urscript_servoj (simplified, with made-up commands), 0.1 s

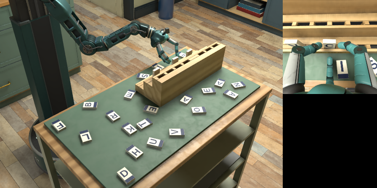R joints -45 23 97 -15 -45 151, 573 345 926, 77 -1 -64, -35 -84 -41, 50, tips 0 -33 152, 30 17 152, -29 17 152. Torso joints 610. Base. Camera 1410 -696 1776, -55 55 -63, 70 71 0
servoj([-0.7769, 0.3993, 1.7014, -0.2654, -0.7832, 2.6440])
rq_move(168)
set_thumb([0.000, -0.033, 0.152])
set_index([0.030, 0.017, 0.152])
set_middle([-0.029, 0.017, 0.152])
set_torso([0.610])
set_base([0.000, 0.000, 0.0000])

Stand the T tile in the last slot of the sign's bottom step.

servoj([-0.7924, 0.3866, 1.7474, -0.2775, -0.8179, 2.6490])
rq_move(166)
set_thumb([0.000, -0.034, 0.153])
set_index([0.029, 0.017, 0.152])
